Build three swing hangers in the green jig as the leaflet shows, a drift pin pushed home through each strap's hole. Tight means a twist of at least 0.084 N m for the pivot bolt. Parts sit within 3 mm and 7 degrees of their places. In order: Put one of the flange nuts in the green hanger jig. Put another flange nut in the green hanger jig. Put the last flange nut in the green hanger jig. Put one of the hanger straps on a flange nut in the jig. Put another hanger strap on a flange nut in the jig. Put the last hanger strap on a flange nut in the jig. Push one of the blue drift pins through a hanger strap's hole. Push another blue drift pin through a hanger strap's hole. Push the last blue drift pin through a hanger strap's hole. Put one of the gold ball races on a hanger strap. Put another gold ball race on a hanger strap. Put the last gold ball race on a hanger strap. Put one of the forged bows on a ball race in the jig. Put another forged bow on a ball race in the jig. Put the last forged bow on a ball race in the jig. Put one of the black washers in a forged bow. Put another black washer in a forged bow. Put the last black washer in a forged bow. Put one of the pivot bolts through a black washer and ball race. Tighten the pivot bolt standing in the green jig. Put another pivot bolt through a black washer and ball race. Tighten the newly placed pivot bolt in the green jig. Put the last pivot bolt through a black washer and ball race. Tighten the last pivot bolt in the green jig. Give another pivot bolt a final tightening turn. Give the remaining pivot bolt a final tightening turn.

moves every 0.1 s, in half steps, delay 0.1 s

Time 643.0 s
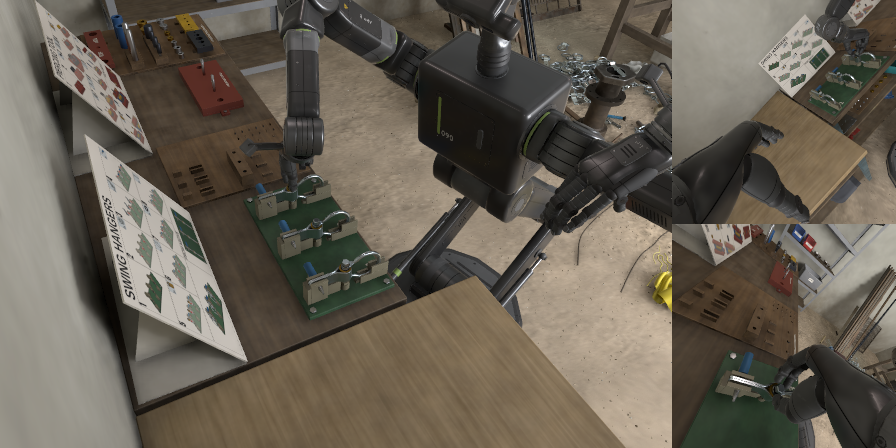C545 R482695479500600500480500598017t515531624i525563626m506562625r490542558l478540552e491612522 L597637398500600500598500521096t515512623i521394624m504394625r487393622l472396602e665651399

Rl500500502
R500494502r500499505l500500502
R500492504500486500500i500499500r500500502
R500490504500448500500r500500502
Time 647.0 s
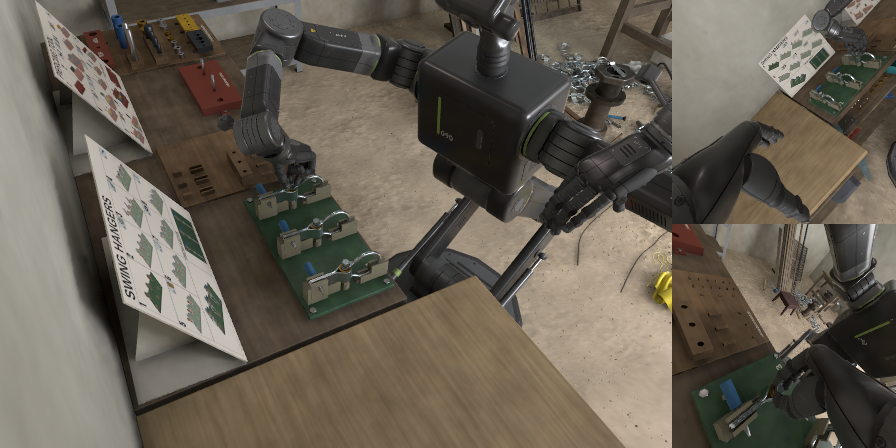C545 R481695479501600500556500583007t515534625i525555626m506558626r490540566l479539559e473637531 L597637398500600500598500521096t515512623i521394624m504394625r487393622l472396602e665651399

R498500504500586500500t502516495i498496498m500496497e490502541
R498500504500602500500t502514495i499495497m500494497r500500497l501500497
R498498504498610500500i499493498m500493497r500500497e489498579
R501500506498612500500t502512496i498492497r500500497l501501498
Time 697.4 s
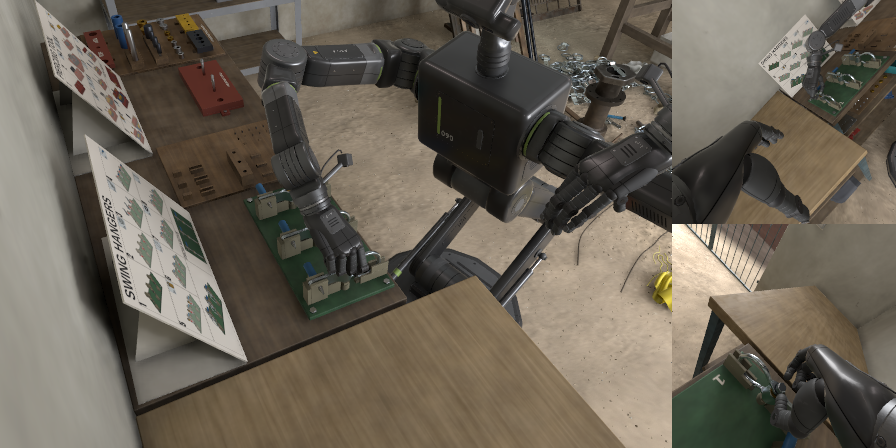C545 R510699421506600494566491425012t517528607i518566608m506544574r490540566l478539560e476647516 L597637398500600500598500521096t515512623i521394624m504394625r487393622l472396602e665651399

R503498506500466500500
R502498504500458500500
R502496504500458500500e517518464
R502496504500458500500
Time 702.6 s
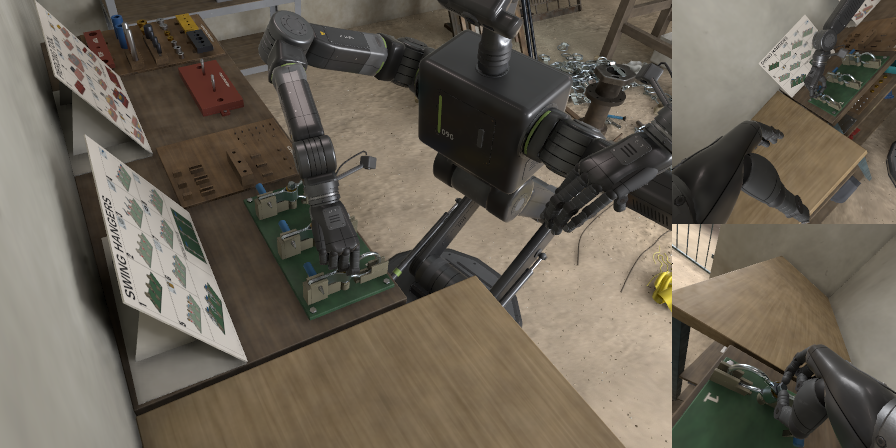C545 R510700421503600492536491407002t516534607i519558609m507545563r490543556l478542551e479633520 L598637398500600500598500521096t515512623i521394624m504394625r487393622l472396602e666651399

hold
hold
hold
R500498502500492502500t503510495i502489494
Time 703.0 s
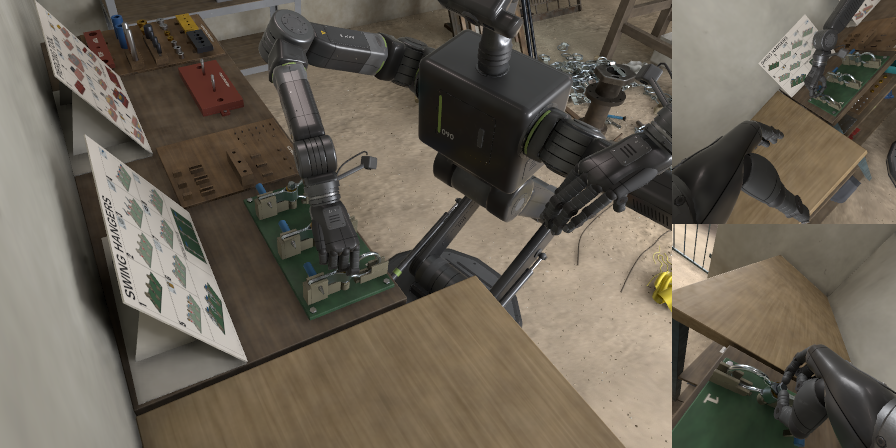C545 R510700421503600492535491407002t516534607i519558609m507545563r490543556l478542551e479633520 L597637398500600500598500521096t515512623i521394624m504394625r487393622l472396602e666651399

R500498502500482500500t501500500i500499500
R500498502500476500500t499499500i499501500
R500496502500476500500t499498500i499502500
R500496502500484500500t499497500i499503500
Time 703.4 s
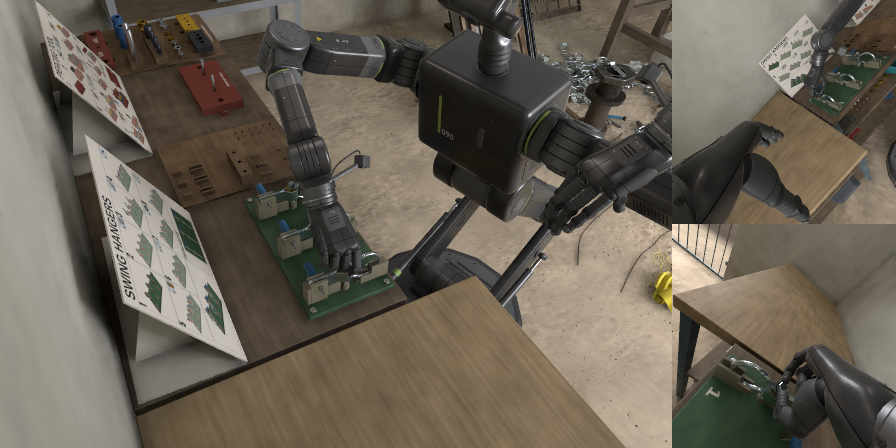C545 R510700421504600493546492412003t516533607i519558609m507545563r490543556l478542551e477638519 L597637398500600500598500521096t515512623i521394624m504394625r487393622l472396602e666651399

Rt500497501i500503500
Rt500495500i499507500m500499504r500499504l500499503
Rt501497499i499505499m500499506
Rm500500507r500498507l501498506
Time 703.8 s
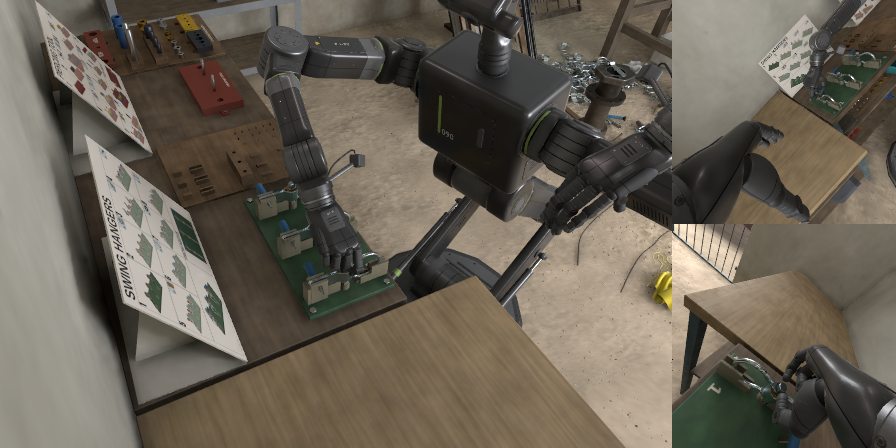C545 R510699421504600493551492414010t516529607i518564609m507544565r490542558l478541552e477641519 L597637398500600500598500521096t515512623i521394624m504394625r487393622l472396602e666651399

Rt501500500m500500506l501499503
Rm500500506r500500503l500500502
Rr500500502l500500502
Rr500500502
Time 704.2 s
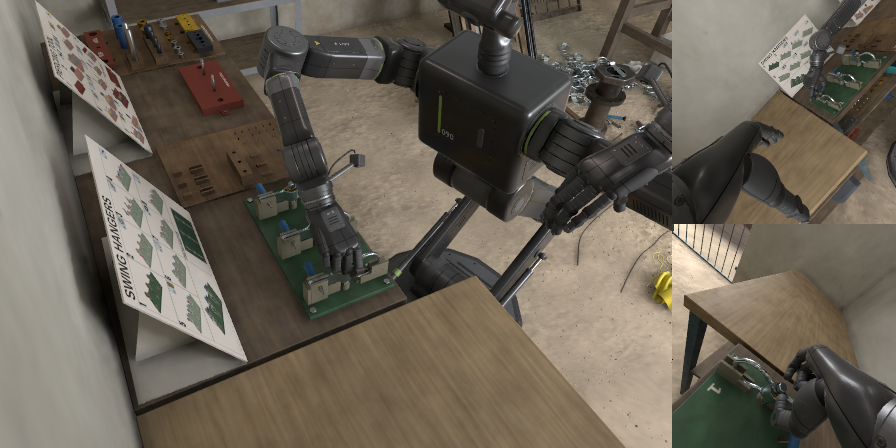C545 R510699421504600493551492414012t517528607i518566608m507544573r490541563l478540556e477641519 L597637398500600500598500521096t515512623i521394624m504394625r487393622l472396602e666651399

hold
Rr500500502l500500502
Rr500499501
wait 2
R500498502500494500500l501499500
R502498502498490500500t501503500i500497500
R502498502498492500500t501505500i501495500
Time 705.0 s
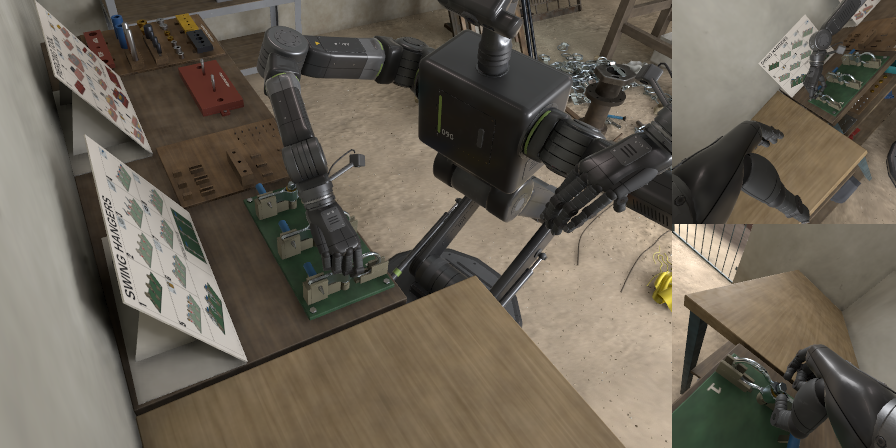C545 R510699421504600493552492415012t517528607i518566608m507544574r490540566l478539559e477642519 L597637398500600500598500521096t515512623i521394624m504394625r487393622l472396602e666651399

R500498502i500495500
Ri500495500
Rt500502500i500495500
Rt500498500i501495500
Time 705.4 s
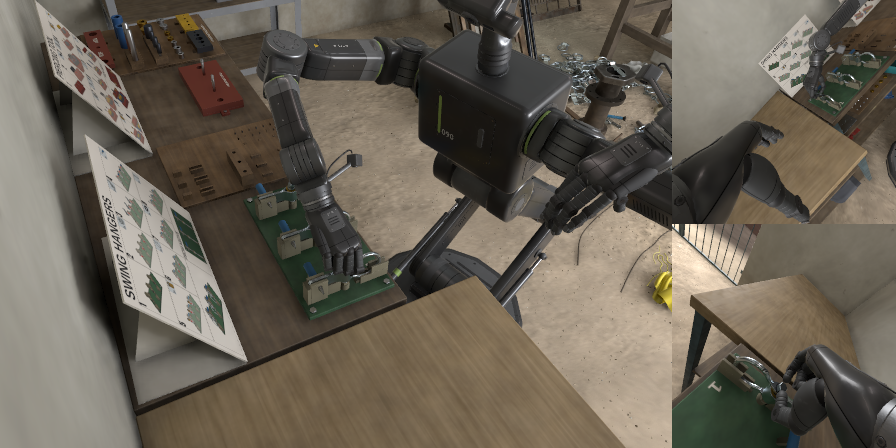C545 R510699421505600492555491417005t518532607i518560608m507544574r490540566l479539559e476643518 L597637398500600500598500521096t515512623i521394624m504394625r487393622l472396602e666651399

Rt500497500
Rt500506496i501494496m500500499r500501499l500501499
Rt501515492i502489492m500500497r500500497l500500498
Rt502521488i503485488l501500497
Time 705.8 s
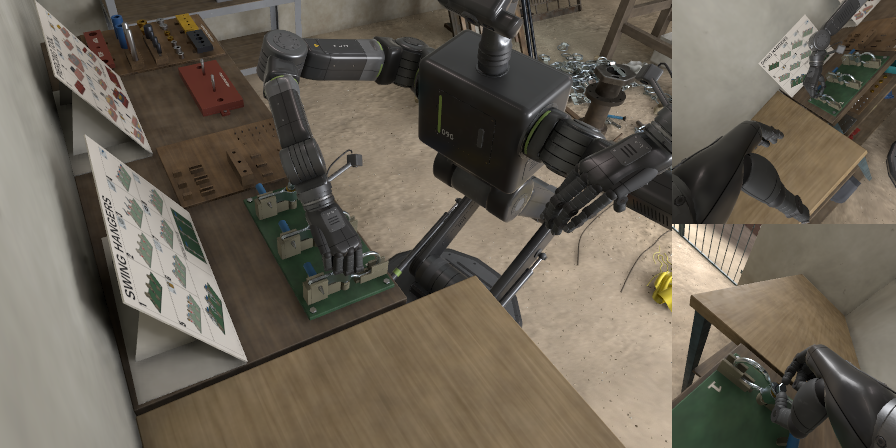C545 R510699421505600492555491417004t518531607i519556608m507544574r490540566l479539559e476643518 L597637398500600500598500521096t515512623i521394624m504394625r487393622l472396602e666651399

Rm500500497r500500497l501500497
R500498504500504500500t502520489i504482488m500500497r500500497
R500498504500508500500m500500497r500500497l500500498
R500500504500516500500m500500497r500500497l500500498e506474501
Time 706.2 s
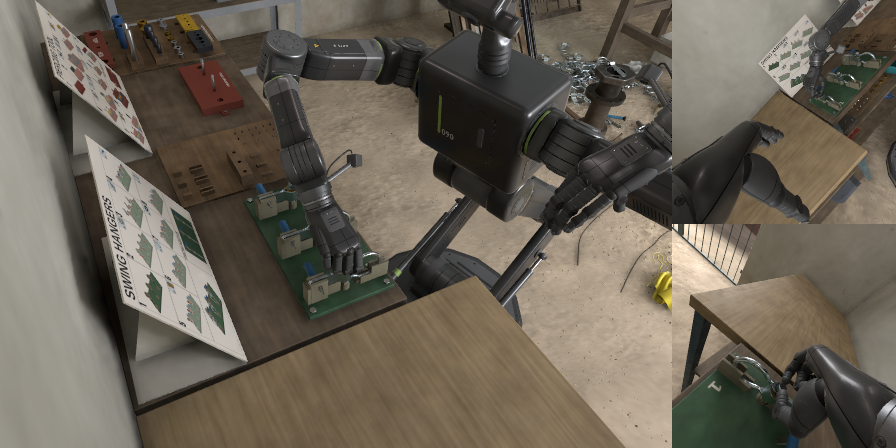C545 R510699421505600493554491416002t518534606i519557608m507544570r490540562l479539556e476643519 L597637398500600500598500521096t515512623i521394624m504394625r487393622l472396602e666651399

R500500502500524500500i504481487m500500497r500500497l500500498
R500500502500526500500
R498500504500528500500t504519488m500500497r500501498l500501498
R498502504500528500500
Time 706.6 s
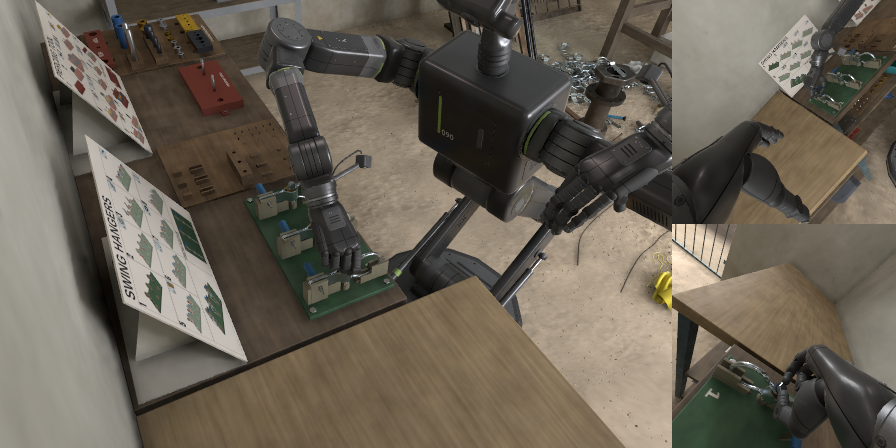C545 R510699421504600492542491409002t516534607i519557608m507544566r491540559l479539553e478636519 L598637398500600500598500521096t515512623i521394624m504394625r487393622l472396602e666651399

R498502502500528500500
R500502502500528500500m500501498r499501499l500501499e537436491
R500502502500530502500
R498502502500530502500e549438482
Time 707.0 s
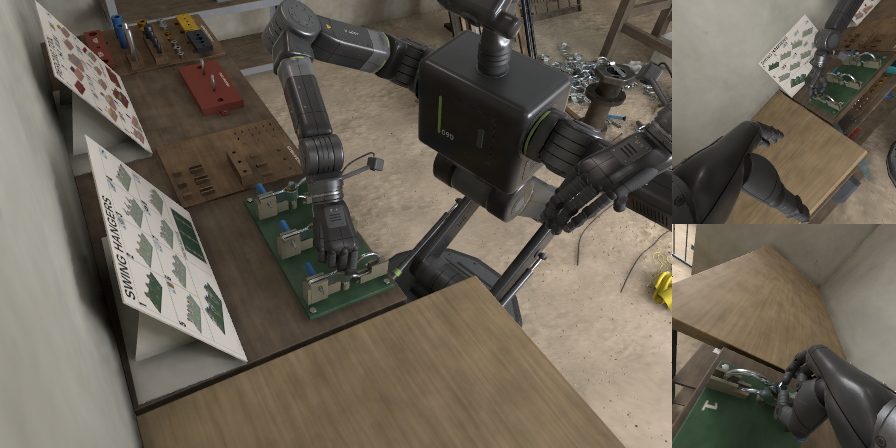C545 R510699421502600492524491403002t515534607i518557609m507544564r490541557l479540552e483626519 L597637398500600500598500521096t515512623i521394624m504394625r487393622l472396602e666651399

R498502504500528500500r500502499l500501499
Re525474490
R500502502500508500500
hold
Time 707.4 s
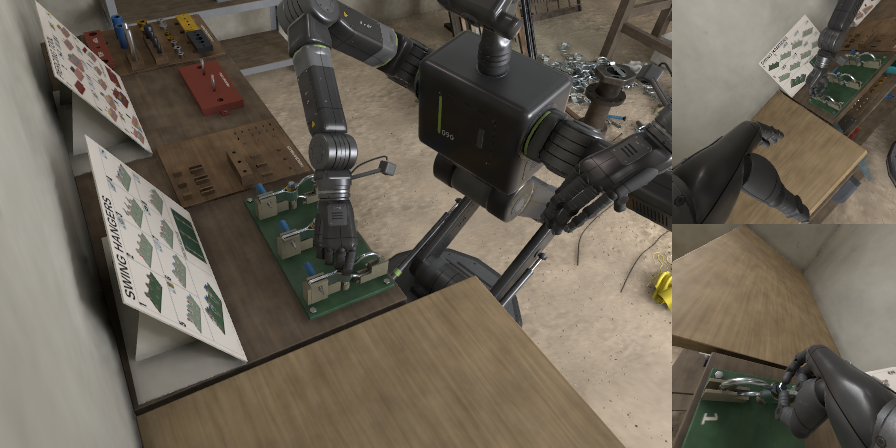C545 R510699421500600491507491401002t515534607i518558609m507545563r490543556l478542551e491616516 L598637398500600500598500521096t515512623i521394624m504394625r487393622l472396602e666651399

hold
hold
R500500502500490500500t504510495i502489494
R500500500500482500500t501500500i500499500
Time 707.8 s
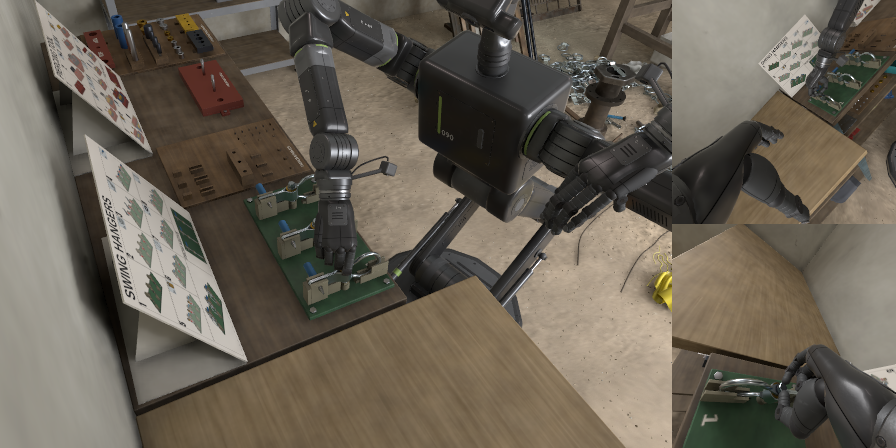C545 R510699421500600491506491401002t515534607i518558609m507545563r490543556l478542551e491615516 L597637398500600500598500521096t515512623i521394624m504394625r487393622l472396602e665651399

R500498500500476500500t500499500i500501500
R500498502500476500500t500498500i500502500
Rt500497500i500503500
Rt500496501i500503500
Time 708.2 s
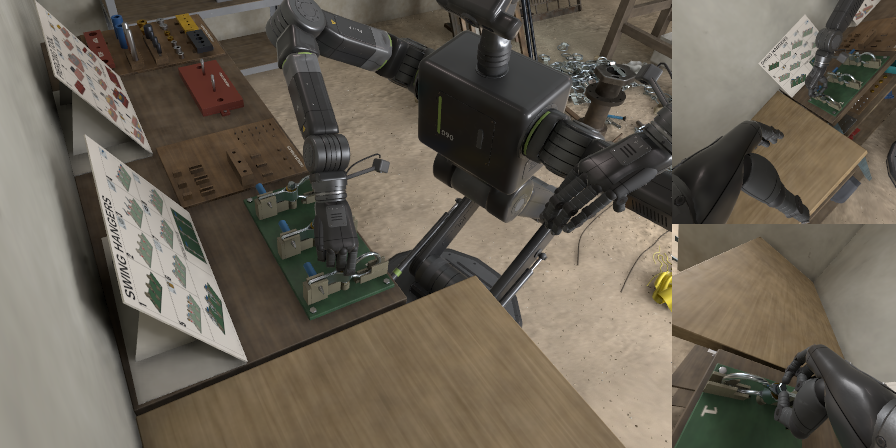C545 R510699421501600492521492402004t515533607i518559609m507545563r490543556l478542551e483625519 L597637398500600500598500521096t515512623i521394624m504394625r487393622l472396602e666651399

R500496504498498500500t500495500i499507500m500499504r500499504l500499503
Rt502498499i499506499m500499506
Rt502499499i499504499m500500507r500498507l501498506
Ri500501499m500500506l500499503
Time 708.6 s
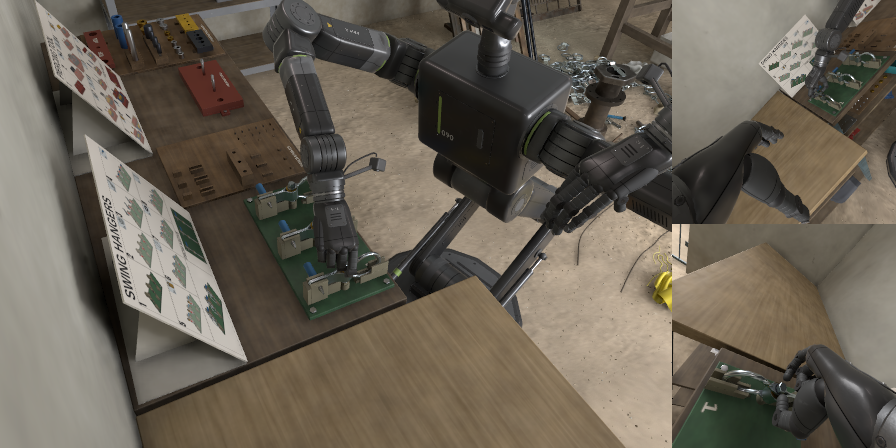C545 R510699421502600491523491403012t515528607i518565609m507544566r490542559l478541553e482627519 L598637398500600500598500521096t515512623i521394624m504394625r487393622l472396602e666651399

Rt501500500m499500505r500501503l500500503
Rm499499504r500500502l500500502
R500498502r500500502
Rm500500501r500499502
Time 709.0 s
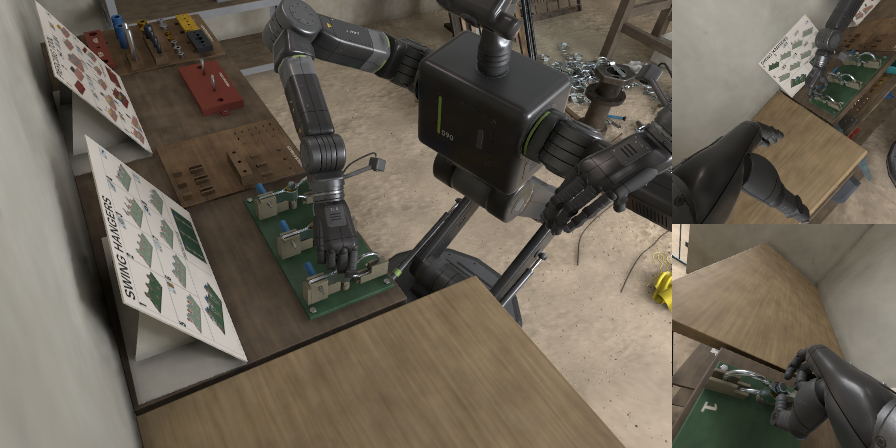C545 R510699421502600491523491403012t517528606i518566608m506543573r490541564l478540557e482627519 L597637398500600500598500521096t515512623i521394624m504394625r487393622l472396602e666651399

Rl501500501
Rr500499501
hold
R500494502l500499501
R500476504500502500500
R499454508
R494430525502506500500
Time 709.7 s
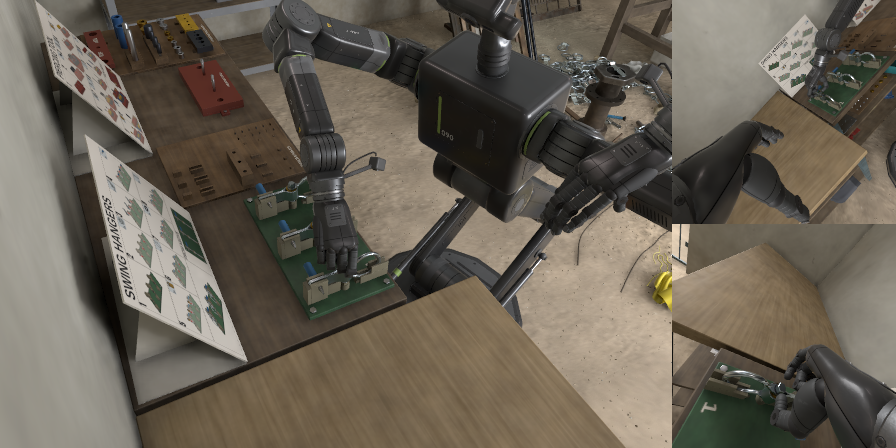C545 R510698421502600491523491403012t517528606i518566608m506543574r490540566l479539559e482626520 L597637398500600500598500521096t515512623i521394624m504394625r487393622l472396602e666651399

R488420543504512500500e508452549
R479420564502516500500e510444569
R475430580504518502500
R472444593504518502500
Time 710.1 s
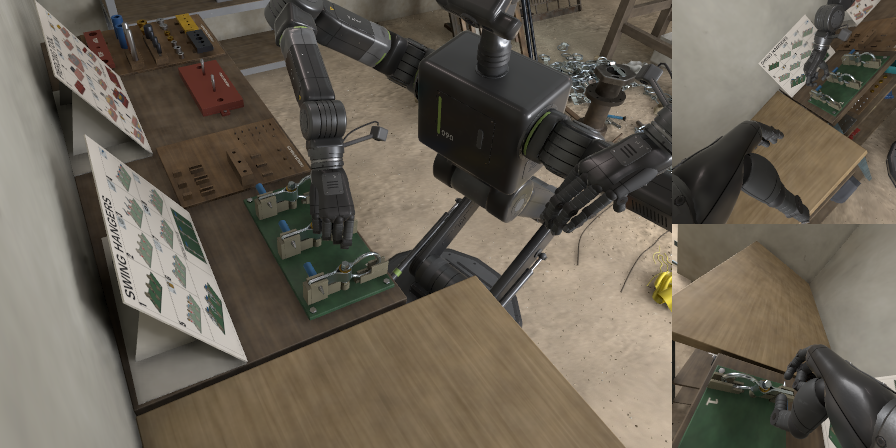C545 R507683429501600493516492402012t517528606i518566608m506543574r490540566l478539559e483618530 L597637398500600500598500521096t515512623i521394624m504394625r487393622l472396602e666651399

R469454601504518500500
R467464603504518500500
R467472605506518499500e491512605
R465478607506518499500e485534606
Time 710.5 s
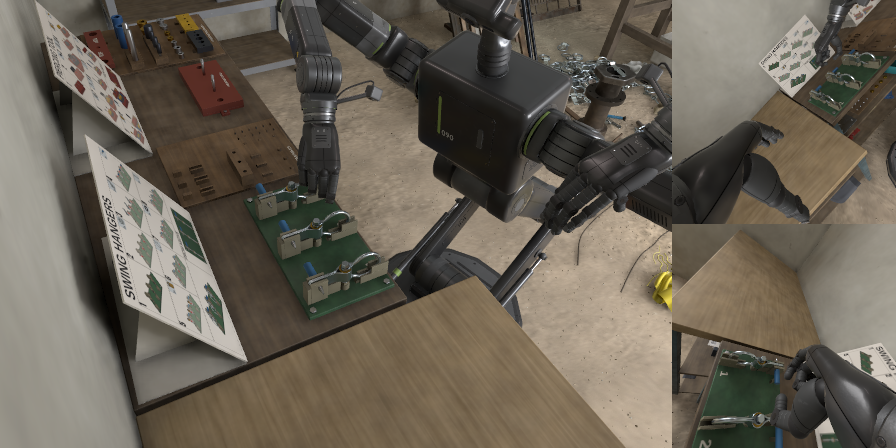C545 R501673448500600494503494400012t517528606i518566608m506543574r490540566l478539559e483613551 L597637398500600500598500521096t515512623i521394624m504394625r487393622l472396602e666651399

R465482609506518499500e481554606
R463486610504518500500e489560603
R465490609504518500500e497564599
R467492605504518500500e504564592
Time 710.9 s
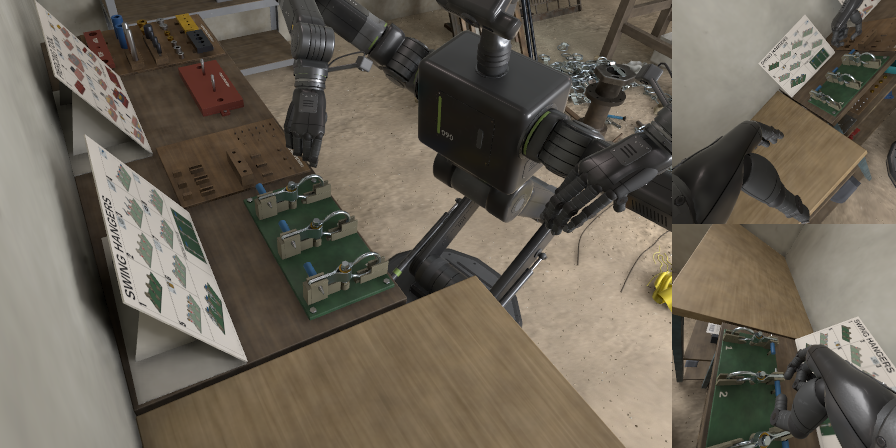C545 R494670470500600497490497401012t517528606i518566608m506543574r490540566l478539559e480622573 L597637398500600500598500521096t515512623i521394624m504394625r487393622l472396602e666651399

R468494597506516499500e505566580
R474496575504512500500e505556558
R483500554504508500500e505540538
R490500527
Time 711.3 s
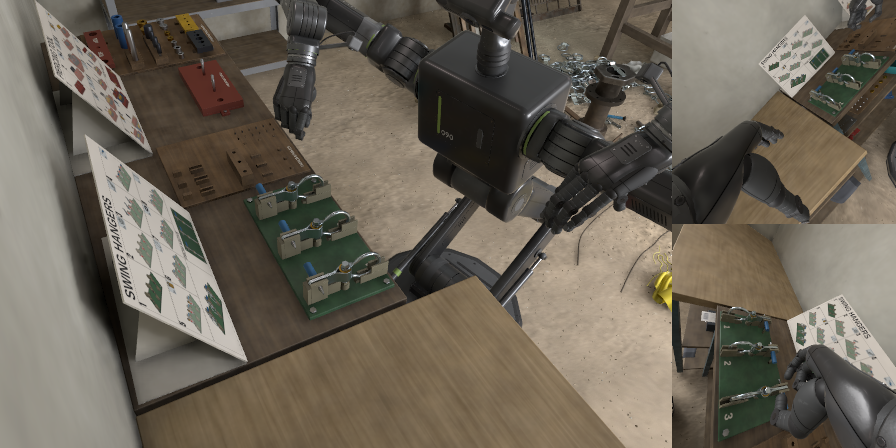C545 R488668489500600499479499402012t517528606i518566608m506543574r490540566l478539559e481635589 L597637398500600500598500521096t515512623i521394624m504394625r487393622l472396602e666651399

R495500510502502500500
hold
hold
hold
